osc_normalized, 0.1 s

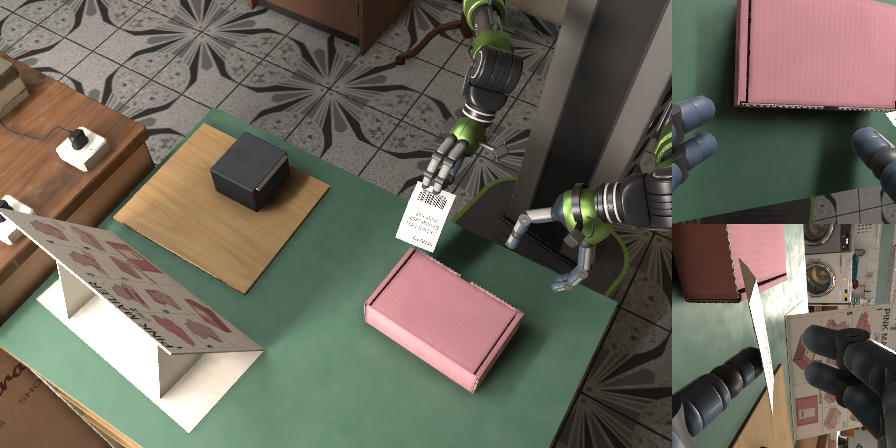R 420 -68 946, 94 12 -33, 33 5 94, 21, tips 0 -20 146, 12 19 147, -12 19 146. L 458 170 999, 44 -21 -87, 3 -97 25, 80, tips 0 49 146, 12 -48 147, -12 -48 147. Base. Camera 1075 354 1989, -38 -40 -83, -68 73 -4

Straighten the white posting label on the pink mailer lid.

[0.010, 0.011, 0.079, 0.000, 0.000, 0.000, 0.65, 0.000, -0.007, -0.006, 0.000, 0.000, 0.000, 0.000, 0.000, 0.000, 0.113, 0.007, -0.061, 0.030, 0.078, -0.001, -0.09, 0.000, -0.053, -0.001, 0.000, 0.050, 0.001, 0.000, 0.051, 0.001, 0.000, 0.000, 0.000]
